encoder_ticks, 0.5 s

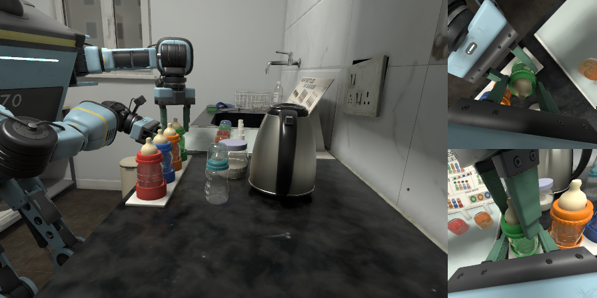R joints 83 -6 -90 97 -12 -91 84, 496 156 66, 92 19 -35, 20 -98 -1, 55. L joints 121 37 -94 103 -86 87 21, 499 157 106, 1 -2 -100, 71 71 -1, 56. Torso joints 415. Base. Camera 856 -582 276, -25 93 -27, 96 27 3
2994,1985,1020,3151,1915,1011,3003,55,3429,2470,974,3221,1070,3035,2285,56,415,0,0,2048

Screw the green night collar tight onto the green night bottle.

2996,1985,1023,3152,1921,1009,2999,45,3424,2468,981,3222,1060,3044,1563,46,414,0,0,2048
